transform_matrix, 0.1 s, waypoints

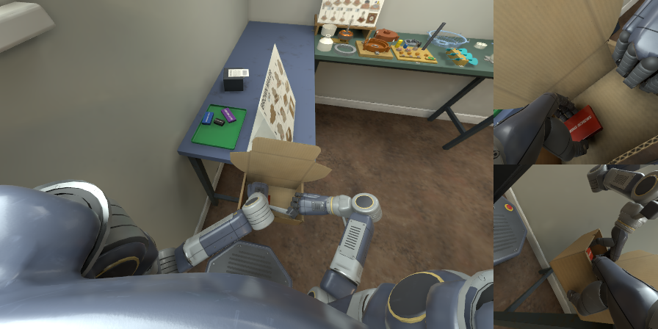R 356 -147 705, 39 23 -89, -28 95 12, 2, tips 19 40 122, 23 58 126, 4 55 127, -13 52 122, -27 54 109. L 346 10 713, 0 5 -100, -100 -4 0, 49, tips 15 -16 124, 21 -80 126, 4 -80 125, -12 -80 122, -28 -76 109. Base. Head 12 57. Camera 100 14 1357, 53 11 -84, 20 -98 0
right matrix: -0.876 -0.285 0.389 0.356 -0.206 0.951 0.233 -0.147 -0.436 0.124 -0.891 0.705; gripper: 0.002; thumb: 0.019 0.040 0.122; index: 0.023 0.058 0.126; middle: 0.004 0.055 0.127; ring: -0.013 0.052 0.122; little: -0.027 0.054 0.109
left matrix: 0.039 -0.999 0.002 0.346 -0.998 -0.038 0.051 0.010 -0.050 -0.004 -0.999 0.713; gripper: 0.049; thumb: 0.015 -0.016 0.124; index: 0.021 -0.080 0.126; middle: 0.004 -0.080 0.125; ring: -0.012 -0.080 0.122; little: -0.028 -0.076 0.109
base: 0.000 0.000 0.000
head: 0.202 1.000

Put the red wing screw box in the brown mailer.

right matrix: -0.878 -0.276 0.390 0.356 -0.196 0.953 0.233 -0.147 -0.436 0.128 -0.891 0.705; gripper: 0.000; thumb: 0.013 0.071 0.105; index: 0.020 0.038 0.117; middle: 0.004 0.046 0.122; ring: -0.011 0.044 0.118; little: -0.027 0.055 0.109
left matrix: 0.038 -0.999 0.003 0.346 -0.998 -0.038 0.050 0.010 -0.050 -0.005 -0.999 0.709; gripper: 0.055; thumb: 0.015 -0.012 0.124; index: 0.021 -0.083 0.126; middle: 0.004 -0.083 0.125; ring: -0.012 -0.083 0.122; little: -0.028 -0.079 0.109
head: 0.216 0.998
